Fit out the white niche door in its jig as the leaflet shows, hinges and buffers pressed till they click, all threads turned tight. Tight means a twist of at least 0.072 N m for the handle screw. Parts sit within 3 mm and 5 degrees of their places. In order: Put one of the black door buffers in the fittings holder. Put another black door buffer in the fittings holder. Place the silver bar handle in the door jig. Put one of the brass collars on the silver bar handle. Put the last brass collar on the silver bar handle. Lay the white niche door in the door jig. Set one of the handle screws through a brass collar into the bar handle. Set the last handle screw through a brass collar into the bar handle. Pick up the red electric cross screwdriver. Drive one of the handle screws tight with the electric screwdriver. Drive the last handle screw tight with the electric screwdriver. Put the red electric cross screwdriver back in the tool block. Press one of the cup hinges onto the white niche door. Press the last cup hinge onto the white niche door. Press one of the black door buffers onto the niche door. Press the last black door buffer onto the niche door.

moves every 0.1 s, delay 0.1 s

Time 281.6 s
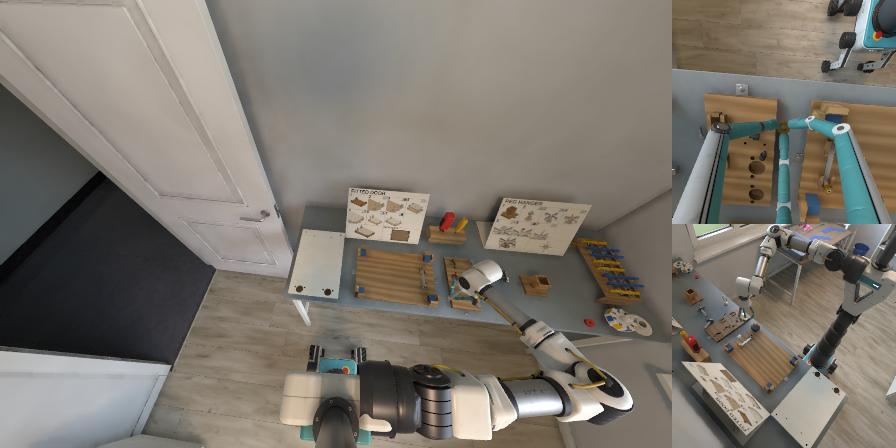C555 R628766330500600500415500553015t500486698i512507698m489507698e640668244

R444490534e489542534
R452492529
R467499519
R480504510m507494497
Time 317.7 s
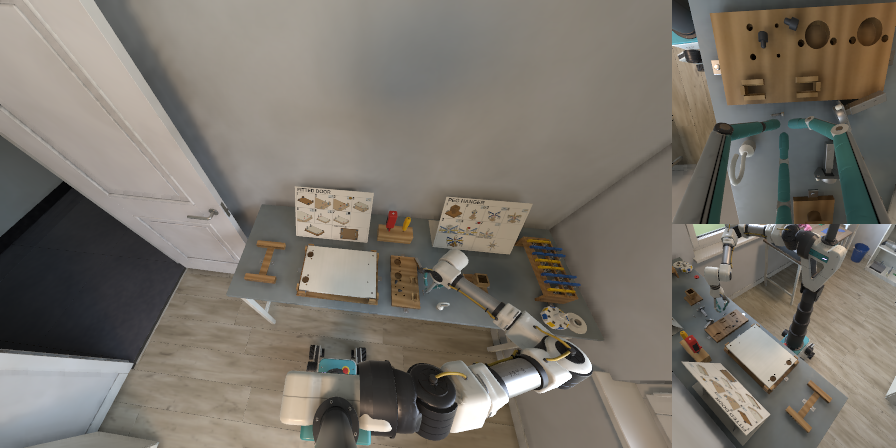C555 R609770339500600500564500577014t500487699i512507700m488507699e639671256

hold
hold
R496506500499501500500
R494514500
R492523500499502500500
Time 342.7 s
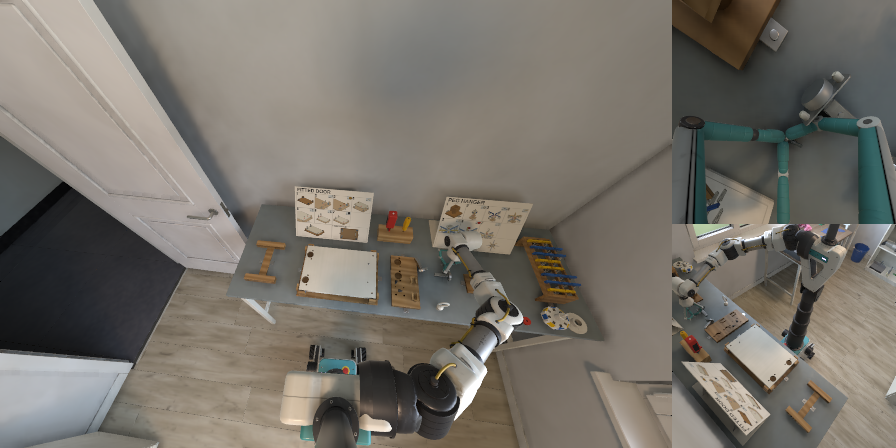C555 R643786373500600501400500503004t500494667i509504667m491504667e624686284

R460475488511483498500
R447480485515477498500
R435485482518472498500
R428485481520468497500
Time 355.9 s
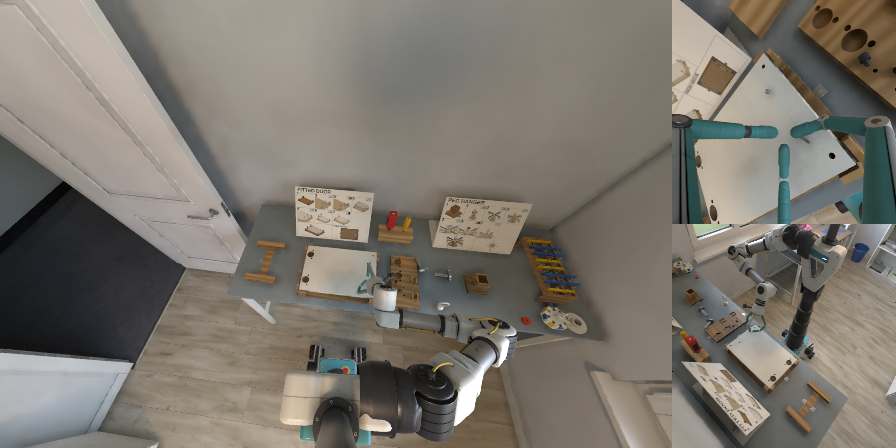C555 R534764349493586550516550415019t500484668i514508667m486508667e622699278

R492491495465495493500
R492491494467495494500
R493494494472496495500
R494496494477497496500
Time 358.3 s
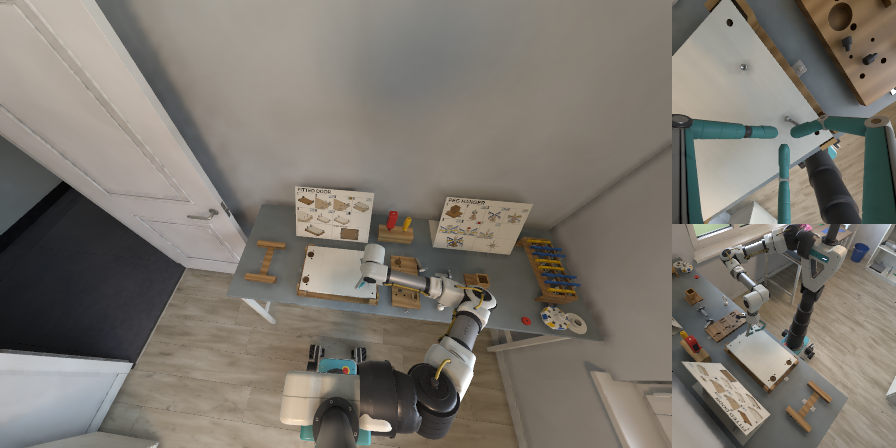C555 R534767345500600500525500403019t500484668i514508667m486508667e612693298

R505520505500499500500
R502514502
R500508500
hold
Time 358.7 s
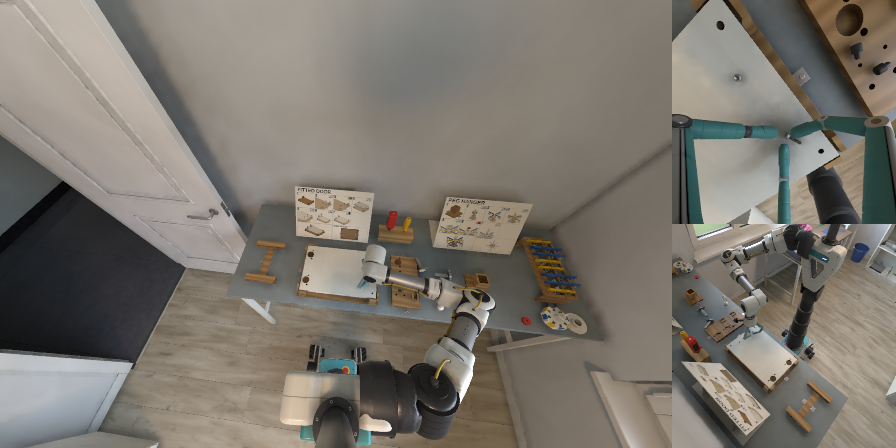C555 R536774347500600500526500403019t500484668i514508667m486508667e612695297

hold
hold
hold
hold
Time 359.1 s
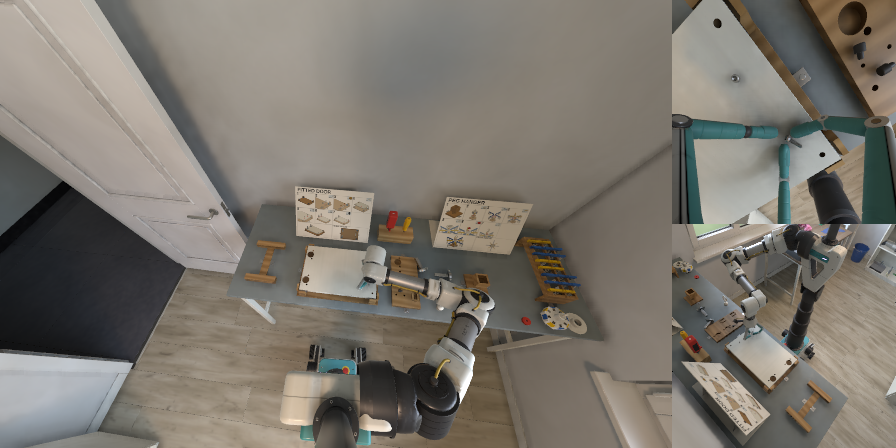C555 R536774347500600500526500403019t500484668i514508667m486508667e612695296

Rt500503500i498499500m502498500
Rt500505500i496497500m504497500
Rt500505500
Rt500505500i496498500m504498500
Rt500505500i496498500m504498500
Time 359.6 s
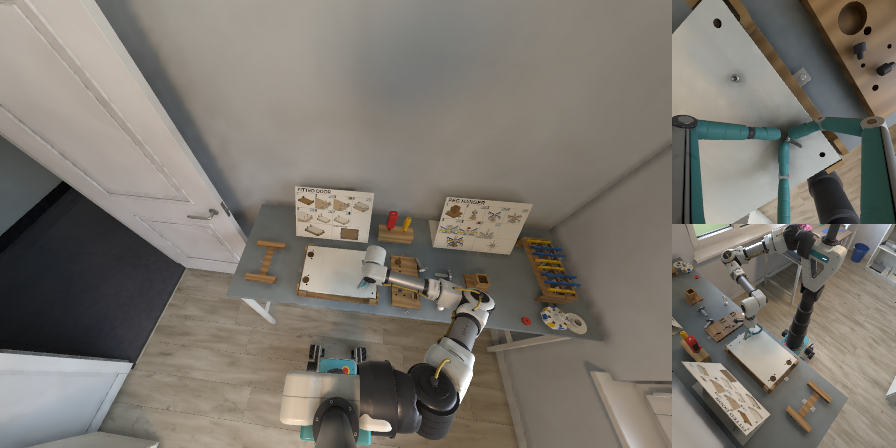C555 R536775347500600500526500403010t500490667i510506667m490506667e612695296

Rt500505500i496498500m504498500
Rt500505500i500501500m500501500
Rt500500499i497499498m503499498
R499500500t500499499
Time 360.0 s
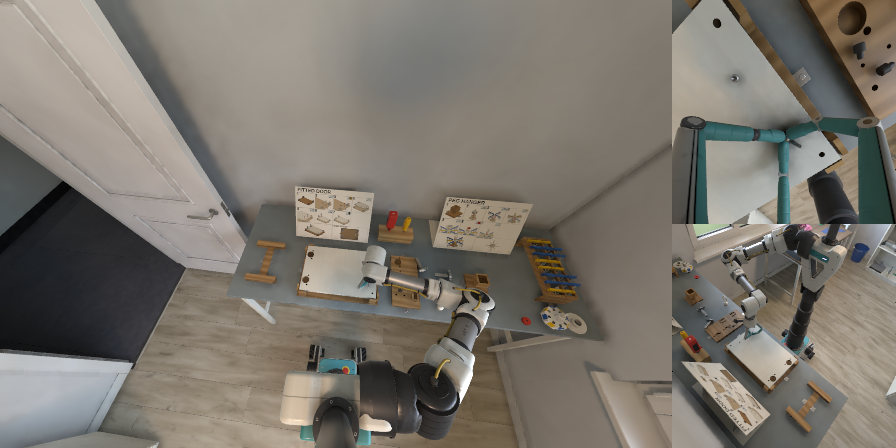C555 R536774347500600500526500403004t500496667i510505668m491505668e612695296

hold
hold
R499500499
hold
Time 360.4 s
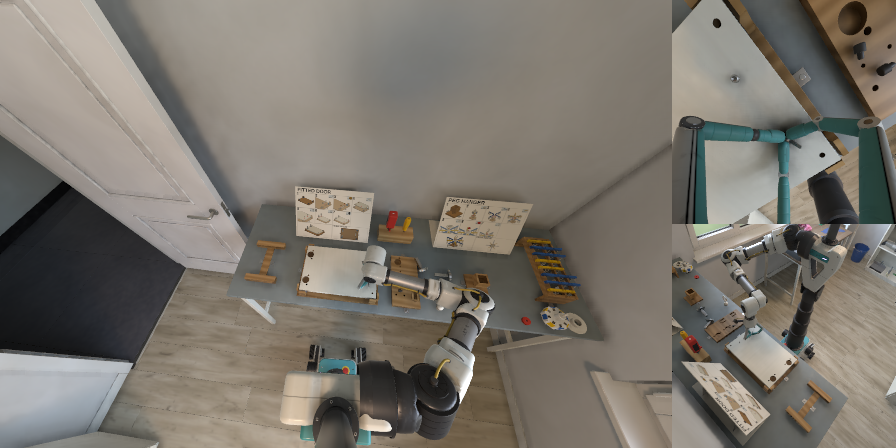C555 R536775347500600500526500403004t500495667i509505667m491505667e612696296

hold
hold
R499491499
R499483499500502500500
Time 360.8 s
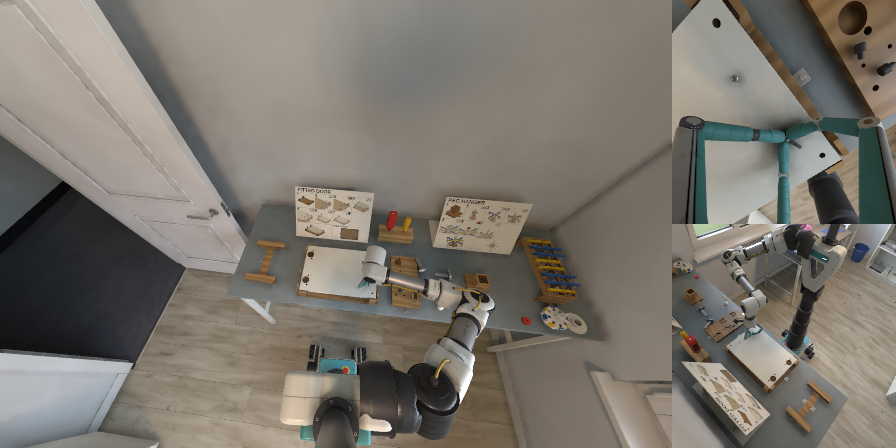C555 R536775347500600500526500403004t500495666i509505667m491504667e612695296

R499476500500507501500
R499476499500513502500
R499483499500516503500
R499491499
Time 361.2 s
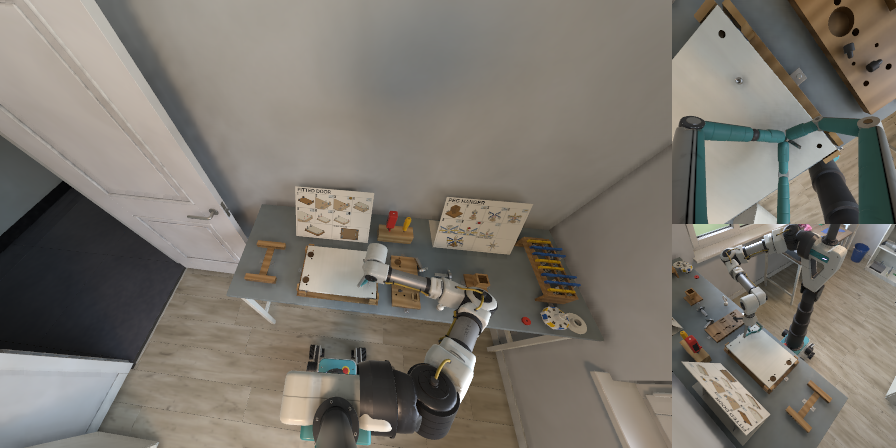C555 R536768347499600500517501402004t500495666i509504667m491504667e613693296

hold
R499498500500502501500
hold
hold
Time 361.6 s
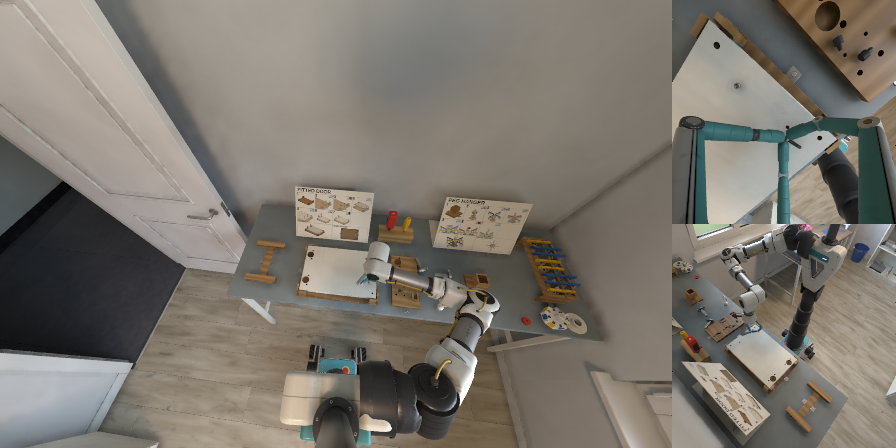C555 R535767347497600500510501400004t500495666i509504667m491504667e614693295

R499493499500502500500
R499488499500504501500
R499488499500510502500
R499492499500516503500
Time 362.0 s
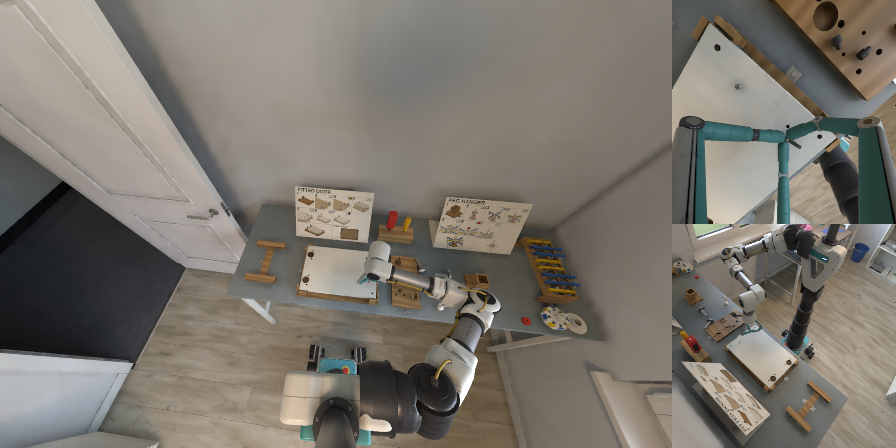C555 R536765347496600500507501400004t500495666i509504667m491504667e614692295

R499496498499524505500
R499498499499530506500
R499498499499537508500
R499499499499541509500
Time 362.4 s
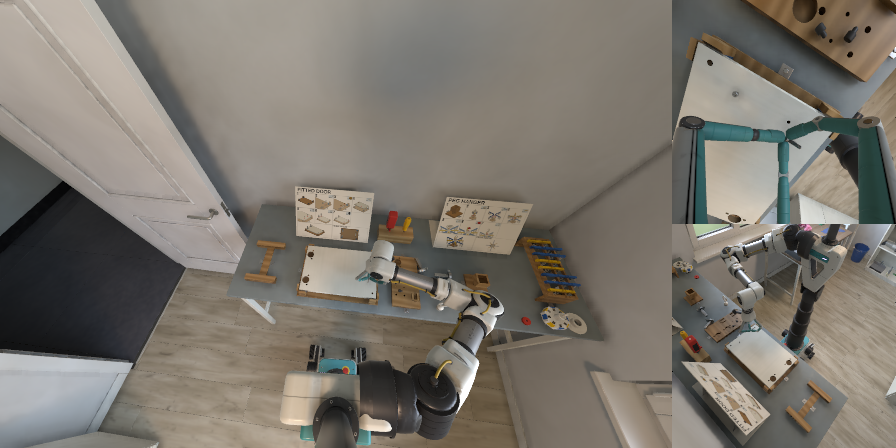C555 R535764347491600501479499402004t500495666i509504667m491504667e617694292

R498498499497544510500
R499498499496545511500
R499498499494545511500
R499498499494545511500
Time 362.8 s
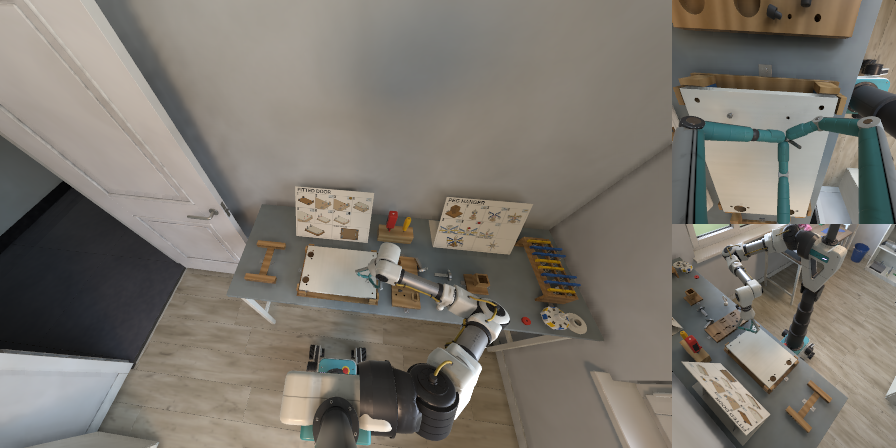C555 R534763347481598506435491425004t500495666i509504667m491504667e620696285

R498498499493544512500
R498498499492544512500
R499499499490544513500
R499499499489544514500
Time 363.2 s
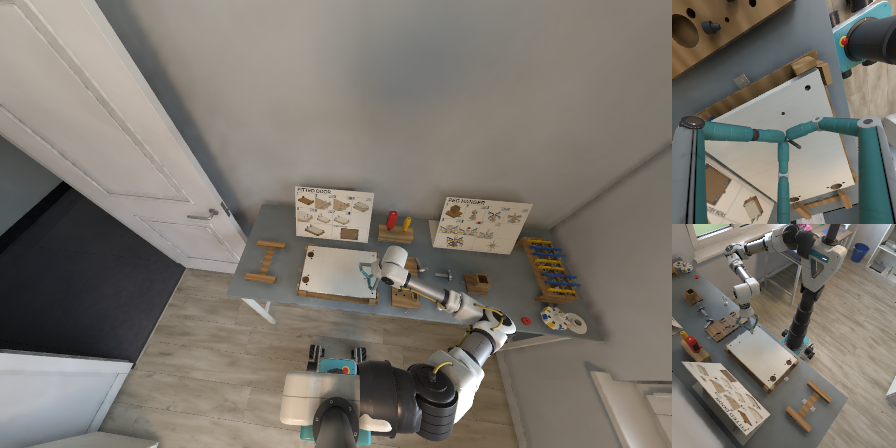C555 R533763347471595510409476468004t500495666i509504667m491504667e623698279

R499499499488543514500
R499498499487542515500
R498498499486542515500
R498498499485542515500
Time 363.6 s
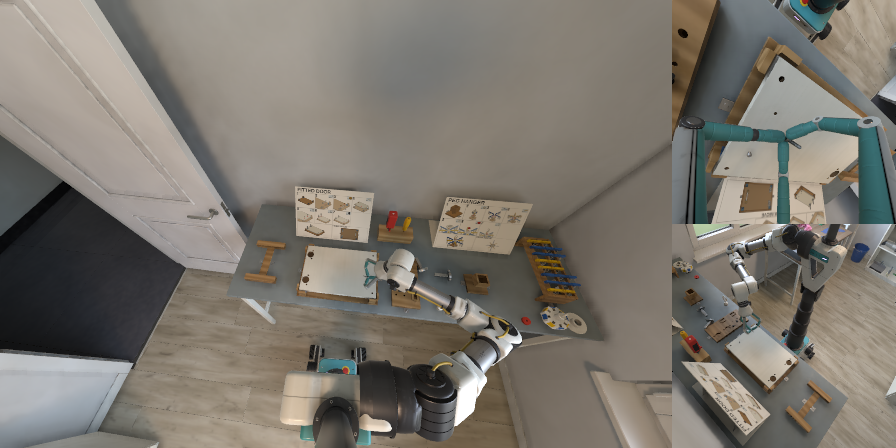C555 R533762348461591514410459518004t500495666i509504667m491504667e625699272

R498499498484541516500
R498499498483540516500e509498480
R498499498482540517500
R499499499481539517500
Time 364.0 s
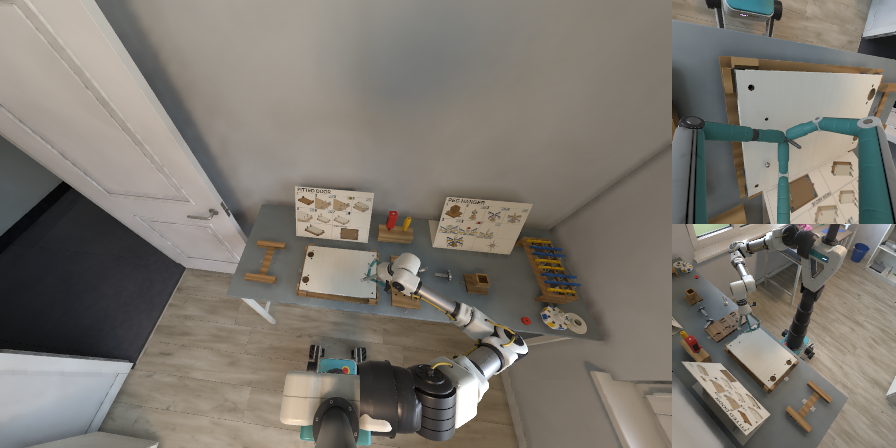C555 R532762348453586517439453564004t500495666i509504667m491504667e627700266

R498499499479538518500
R499499499478537518500
R499499499478537518500
R498499499477537518500
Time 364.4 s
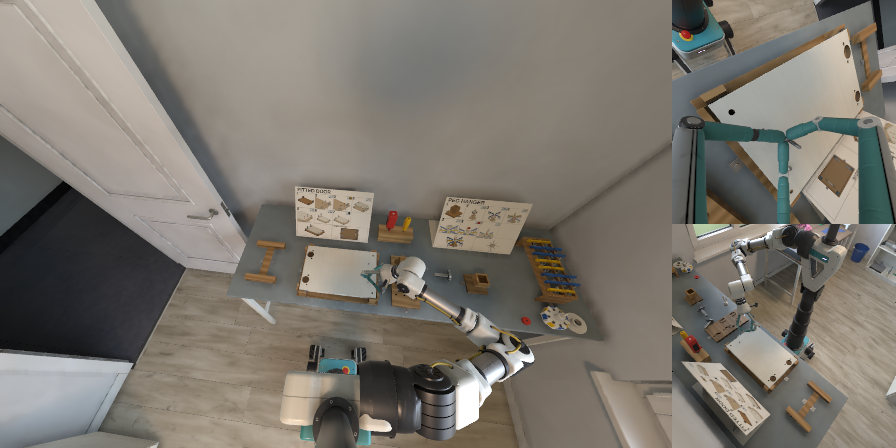C555 R531761348444580520482464592004t500495666i509504667m491504667e629700261

R498499499476536519500
R498499500475535519500
R498499500474533520500
R498499499474533520500
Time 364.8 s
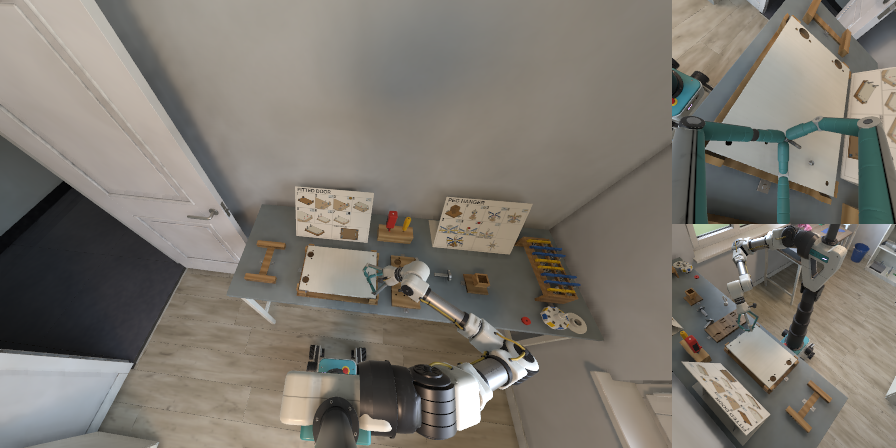C555 R530761348436573524527492596004t500495666i509504667m491504667e629701256

R498499499473532520500
R498499498472531520500
R498499499471530521500
R498500499470529521500
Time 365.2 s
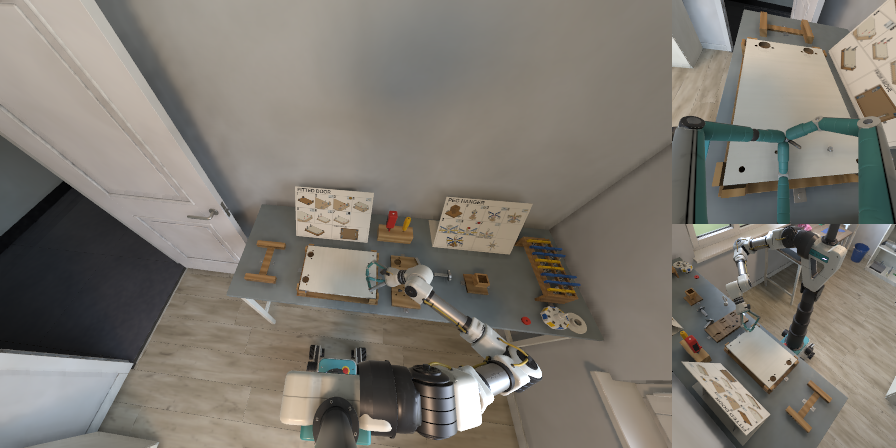C555 R529761349429565527557530576004t500495666i509504667m491504667e630702252

R498500500470528521500
R498499500469527521500
R497499499469526522500
R497499499469524522500
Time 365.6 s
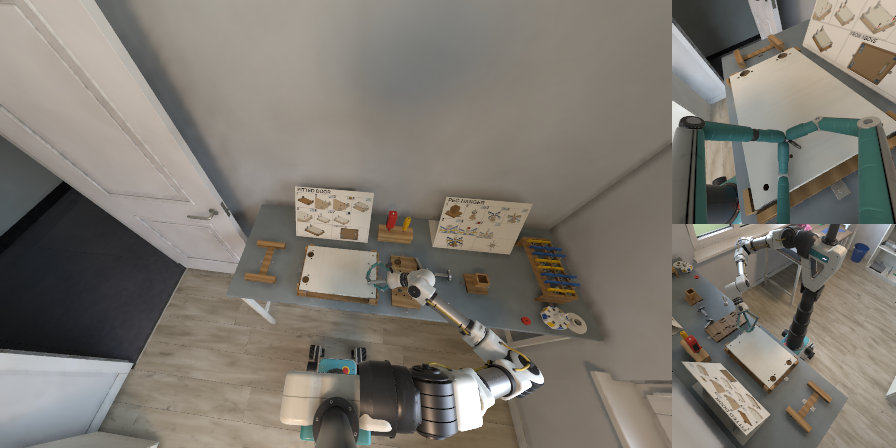C555 R529760349423557529564567538004t500495666i509504667m491504667e630702249

R498499499471522520500
R498499499474518517500
R498501499479515514500
R498503499484512511500
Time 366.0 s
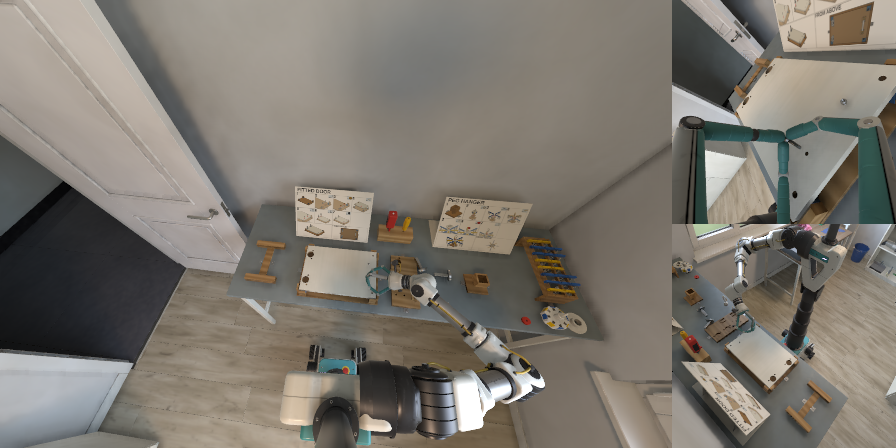C555 R528760349419549532551586498004t500495666i509504667m491504667e629703247

R497507499490508508500
R498510499494504504500
R498509499
hold
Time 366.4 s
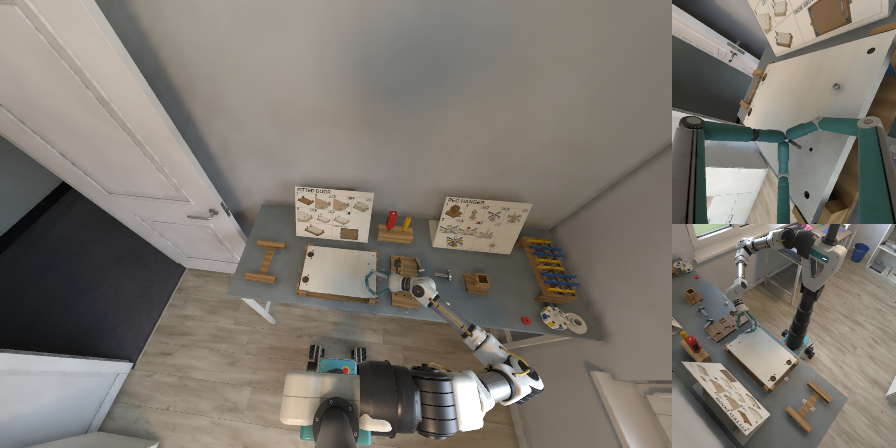C555 R528762349417545533542589484004t500495666i509504667m491504667e629704247

hold
hold
hold
R500501499
R501503500
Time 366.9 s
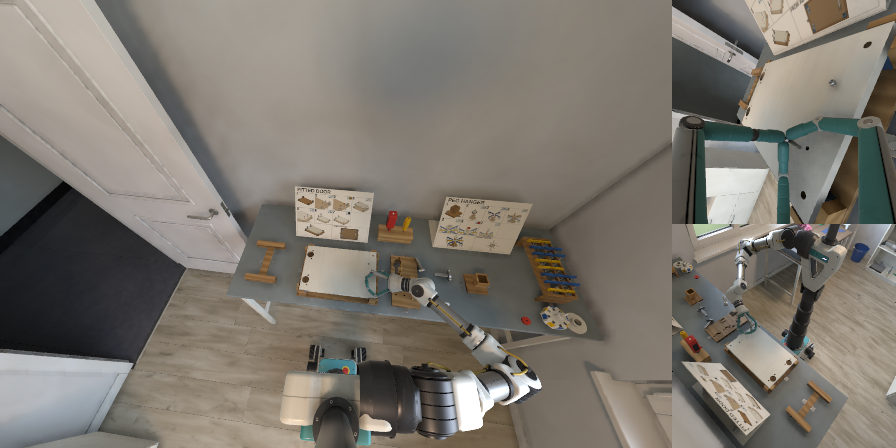C555 R528763349417545533542589483004t500495666i509504667m491504667e628705247

R502505500
R502505501
R500504500
R498503499
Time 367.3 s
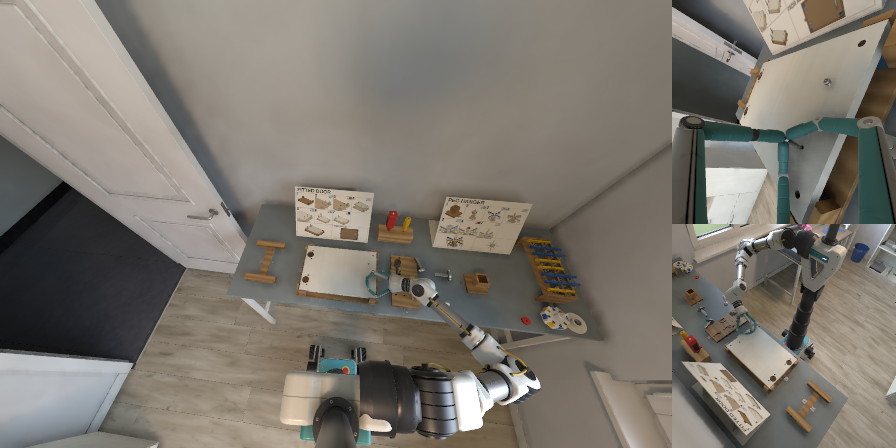C555 R529765350417545533542589483004t500495666i509504667m491504667e628706247

R496502499
hold
R497501499
hold
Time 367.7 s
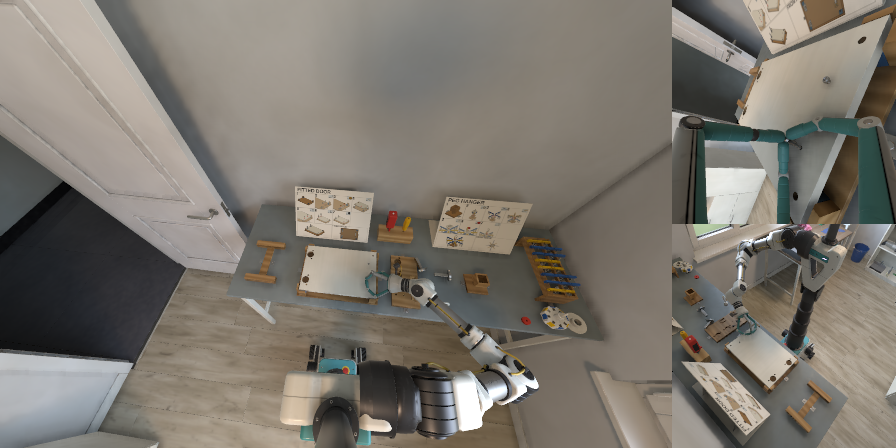C555 R528766350417545533542589483004t500495666i509504667m491504667e627707247

hold
R499500499
R499500499
hold
hold
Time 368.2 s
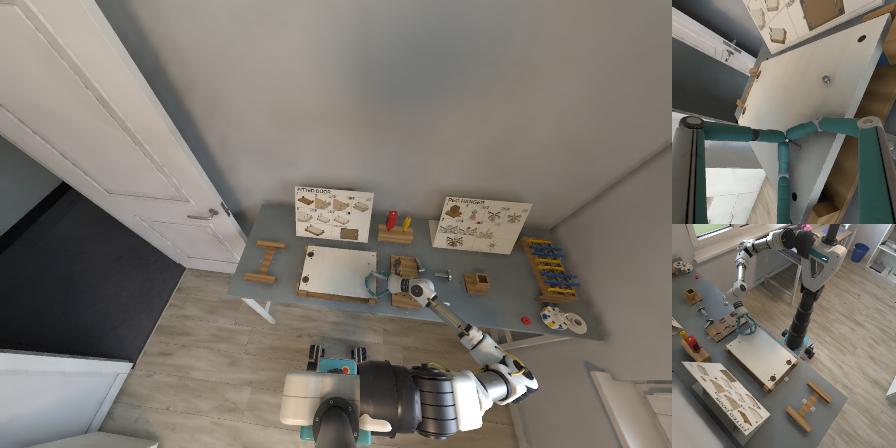C555 R528767349417545533542589483004t500495666i509504667m491504667e627707247

R500499499500500499500
R501499498499500496500
R502499497497500493500
R502499496497500491500e508485506
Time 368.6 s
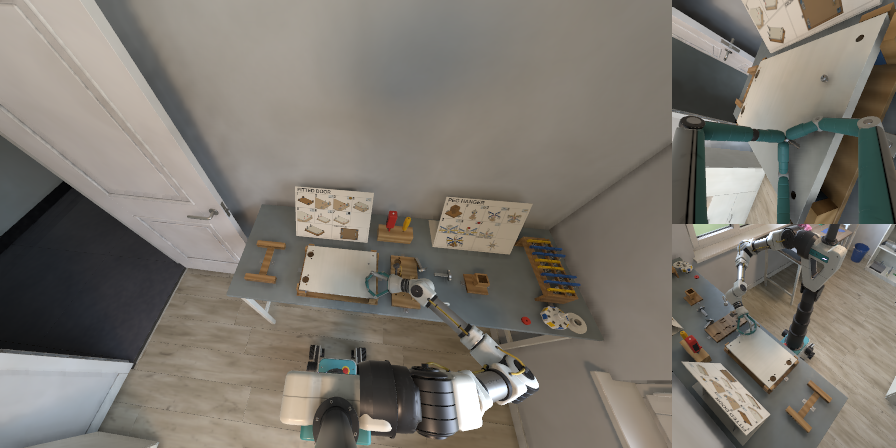C555 R529767349419549532545587482004t500495666i509504667m491504667e628706247

R502499495496500490500
R502499496496500490500
R501500497496500489500m502500499
R499501498495500488500i498500499
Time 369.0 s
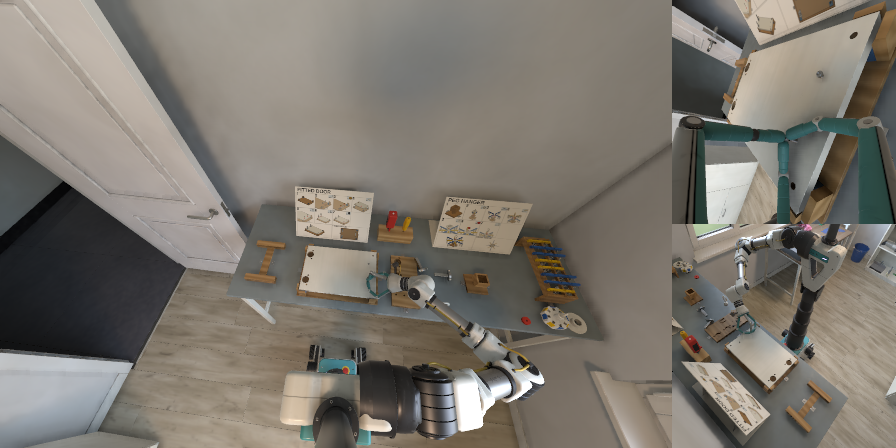C555 R530768348425559530555581478003t500495666i509504667m492504667e630702250

R498502499495500488500
R498502500496501489500
R499502500497501492500
hold
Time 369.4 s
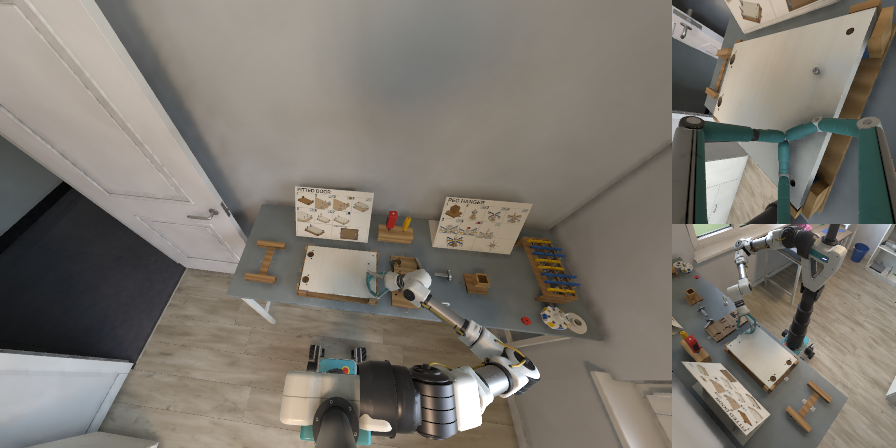C555 R531769348433569527564572474003t500495667i508504667m492504667e628704252

hold
hold
hold
Rt500499500
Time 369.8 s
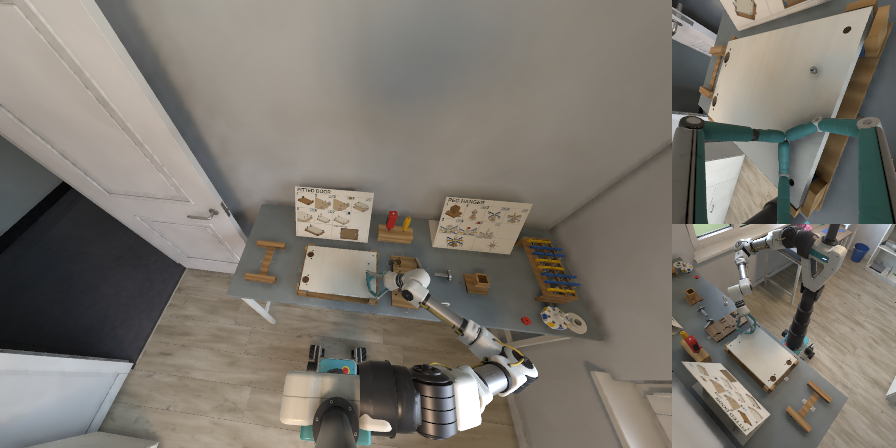C555 R531770348434571526565571473003t500495666i508504667m492504667e628704253

Rt500496501i501501500m499501500
Rt500492501i504503501m496503501
Rt500492501i505503501m495503501
hold
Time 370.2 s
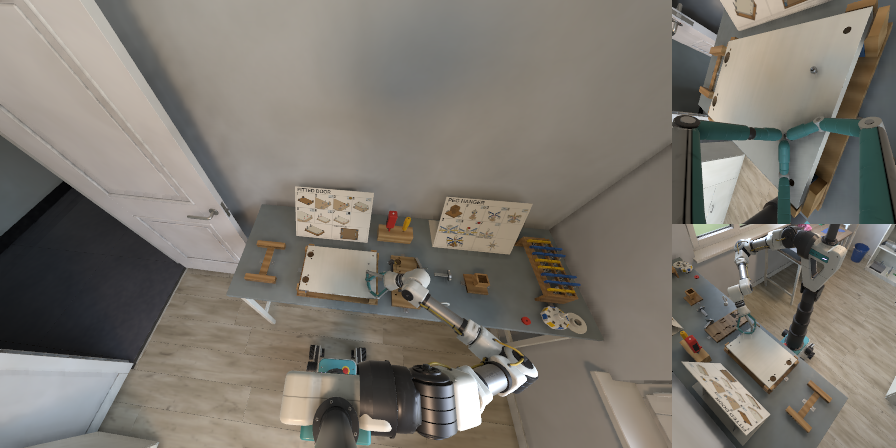C555 R531770348434570527565571473013t500487668i511506667m489507668e628704253

hold
Rm499501500
Ri501501500
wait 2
R498491499501499499500
R499483499502498499500t500497500i503503501m497502500
R500478501505495496500t500492500i507505500m492504500
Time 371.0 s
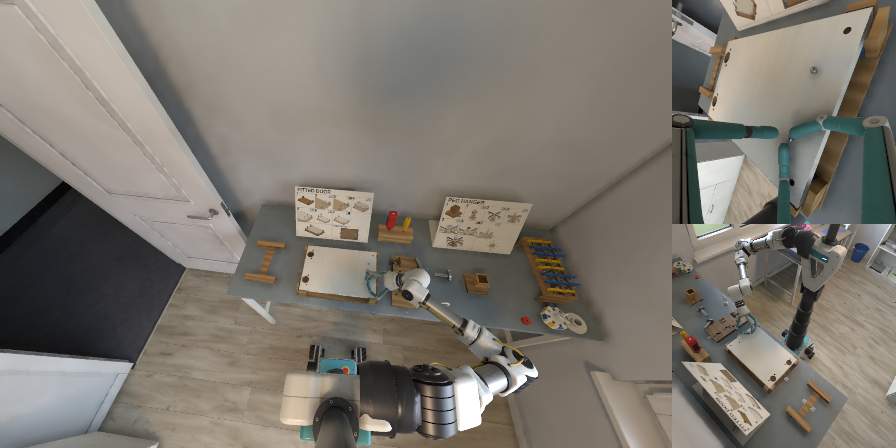C555 R531769348434571526566571473017t500485668i513507667m487508668e628704253

R502478504509492493500t500487500i511506500m489506500
R504481507515487489500t500484510i514507510m486508510
R505484509519483486500t500489514i512506516m489507516
R507485511524479483500t500493513
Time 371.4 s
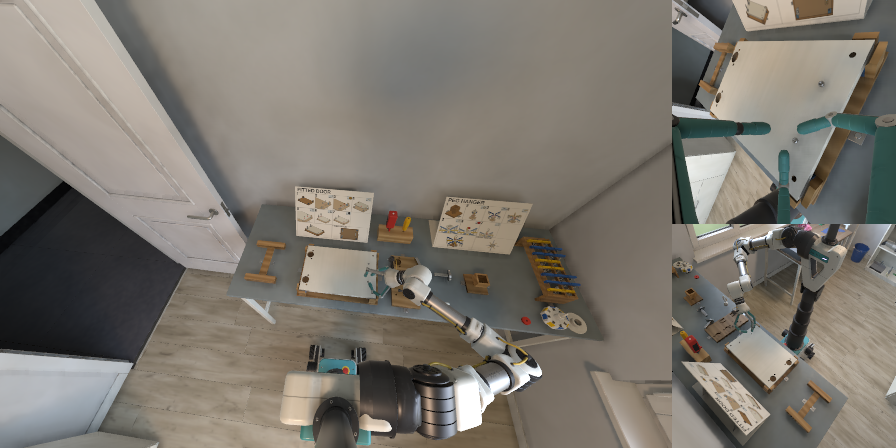C555 R533762350438573528574567489051t500468675i528516674m472516674e630700255

R508485513526476481500t500498506
R509484514528474479500
R509484515528473477500
R510484515527472476500
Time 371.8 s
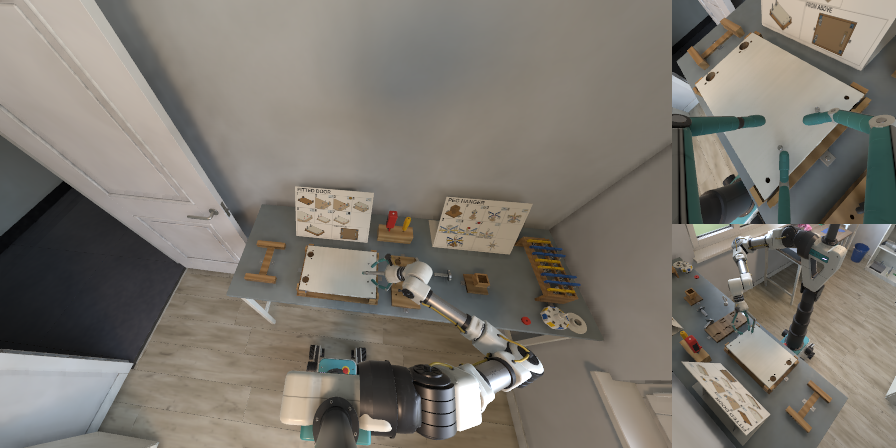C555 R536758355446577535584546529060t500464684i532518684m469519684e630698257

R510485515526472475500
R510484515525472474500
R509484515525472473500
R509484515523472473500
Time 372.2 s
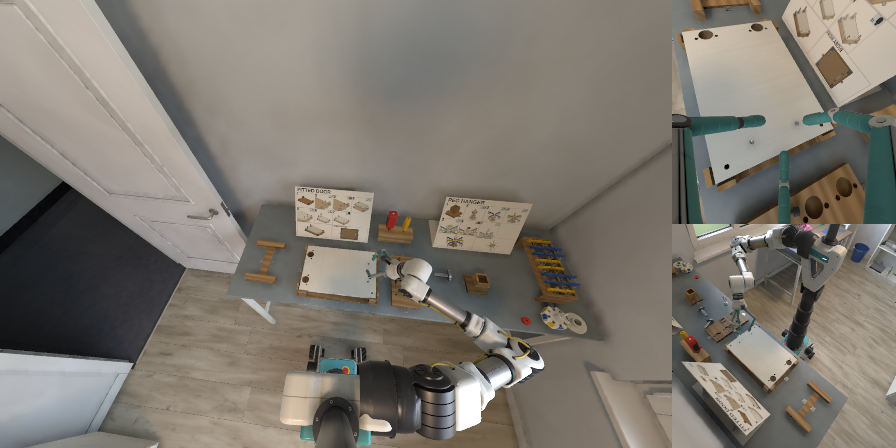C555 R541753360456579542577508564060t500464684i532518684m469519684e631696260

R509485515522471472500
R510485515521471471500
R509485514520471470500
R509484514519471470500
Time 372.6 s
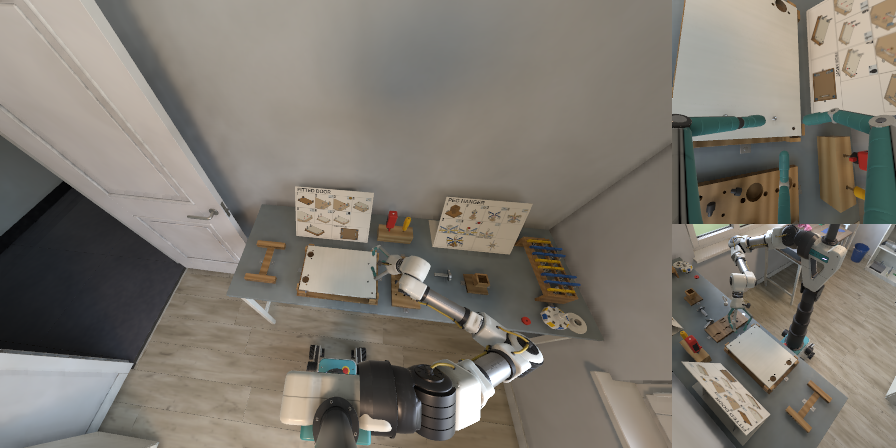C555 R545749366467580550548468582060t500464684i532518684m469519684e630694263

R509484515518472469500e502489510
R510485515517472468500
R510485515516472467500
R510485515514472467500
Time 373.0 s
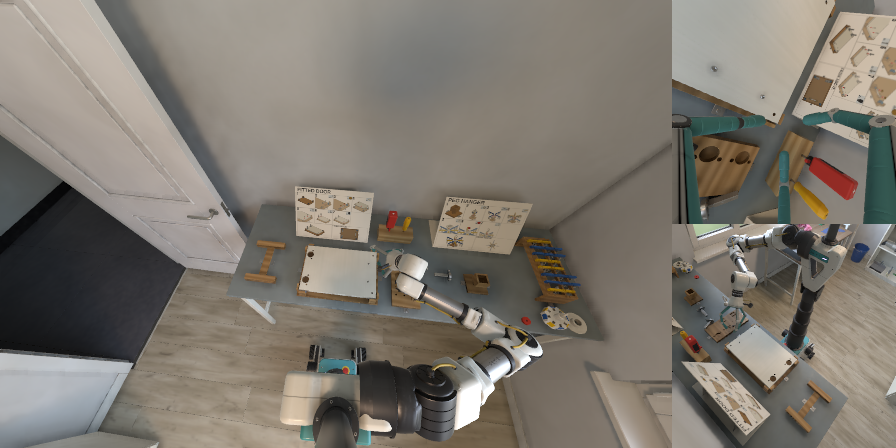C555 R549744372478579557503442581060t500464684i532518684m469519684e630692268

R509485515513472466500
R509485515512472466500
R509485515512473465500
R510485515511473464500
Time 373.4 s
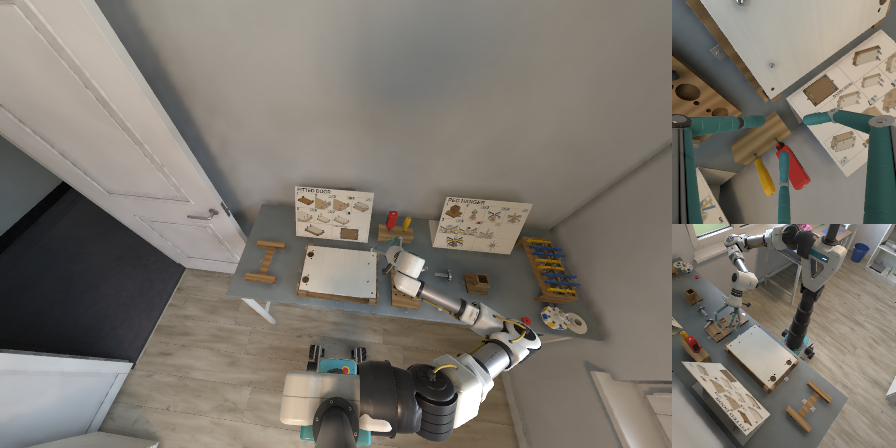C555 R554739378489576564455439565060t500464684i532518684m469519684e629690272

R510486515509474463500
R509486515508475463500
R509486515507476464500
R508487513506478467500
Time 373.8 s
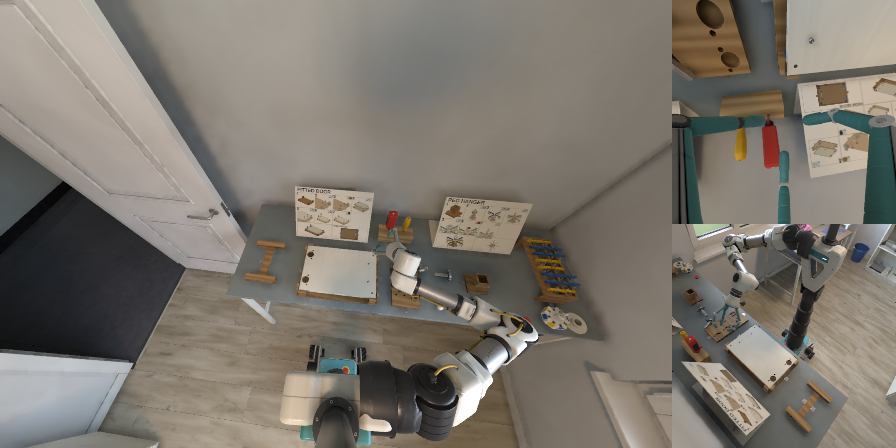C555 R558734383500572570417461540060t500464684i532518684m469519684e628688276

R507488511505481470500e500489507
R506490509504484475500
R504492507503488480500
R503495504502491486500
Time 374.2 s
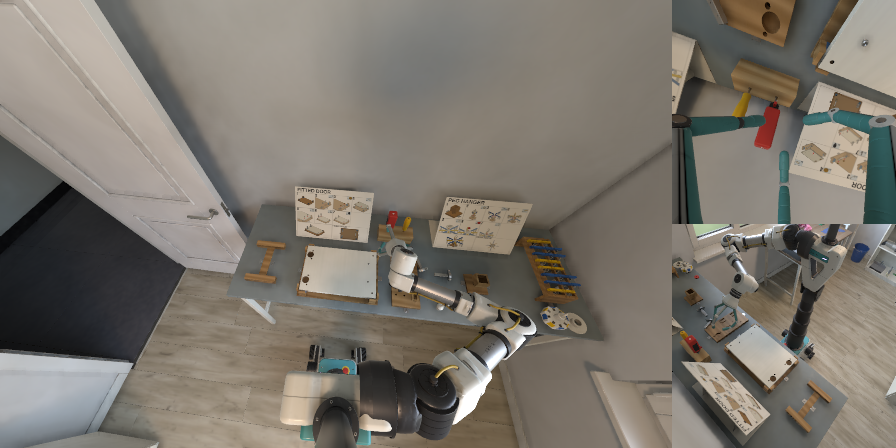C555 R561731387507567574403487520060t500464684i532518684m469519684e628686279

R501496502501495491500
hold
R499498500501499498500
hold
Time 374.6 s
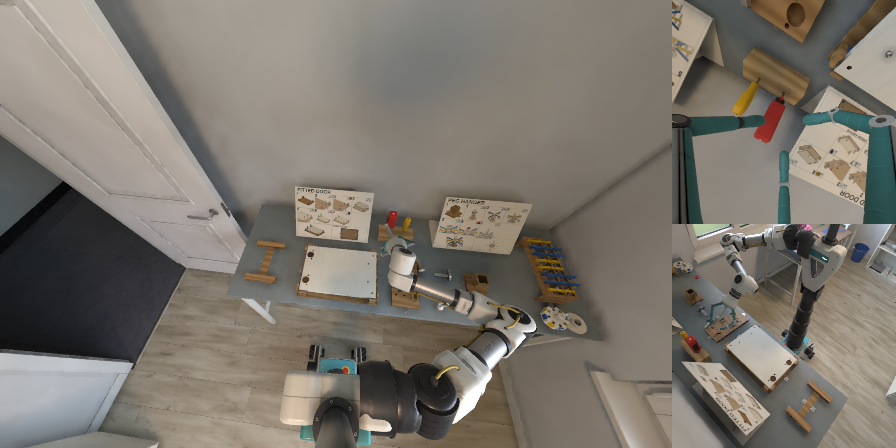C555 R562730389509565576401500512060t500464684i532518684m469519684e628685280

hold
hold
Rt500499500m499500500
Rt500491506i506504506m493504506
Rt500472514i522513514m477513514
